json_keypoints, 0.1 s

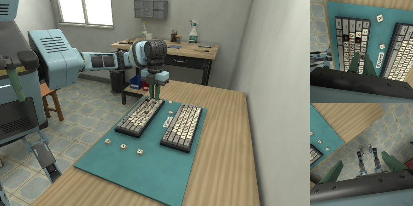R 365 26 263, 0 0 -100, 0 -100 0, 110. L 335 541 86, 0 0 -100, 97 26 0, 15. Base. Camera 812 57 441, -61 62 -50, 71 71 2
{"right": {"points": [364.7, 25.7, 382.7, 364.7, 90.7, 262.7, 364.6, -39.3, 262.7]}, "left": {"points": [334.9, 541.0, 205.8, 352.4, 545.4, 85.8, 318.4, 536.2, 85.7]}, "base": [0.0, 0.0, 0.000]}

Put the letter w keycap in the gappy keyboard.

{"right": {"points": [364.8, 25.5, 382.8, 364.9, 90.5, 262.7, 364.8, -39.5, 262.8]}, "left": {"points": [315.7, 561.8, 196.8, 324.5, 565.8, 76.7, 305.9, 558.4, 76.8]}, "base": [-0.1, 0.0, 0.000]}
